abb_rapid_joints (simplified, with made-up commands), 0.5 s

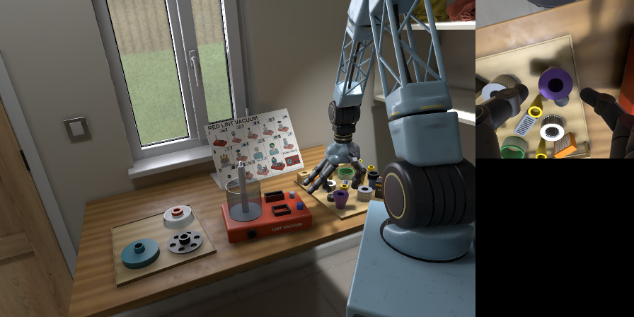R joints 63 26 2 130 -2 24 -90, 294 -430 99, 1 -1 -100, 87 50 0, 72, tips 0 -49 176, 30 123 158, 0 46 178, -30 123 158. Torso joints 507. Base. Camera 119 649 699, 44 -80 -40, -89 -44 -10
MoveAbsJ [63.3,25.8,2.1,129.7,-1.7,24.0,-89.7], v10, fine, tool0;
g_MoveTo 72.2;
Set_thumb [0.0,-49.1,175.9];
Set_index [30.3,123.4,158.2];
Set_middle [0.0,46.4,178.0];
Set_ring [-30.3,123.4,158.2];
Set_torso [506.6];
Set_base [0.0,0.0,0.0];

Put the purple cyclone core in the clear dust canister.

MoveAbsJ [63.2,28.3,1.9,130.0,-2.0,21.1,-89.4], v50, fine, tool0;
g_MoveTo 64.9;
Set_thumb [0.0,-44.1,175.9];
Set_index [30.3,124.5,157.2];
Set_middle [0.0,41.4,178.0];
Set_ring [-30.3,124.5,157.2];
Set_base [0.1,0.0,0.0];
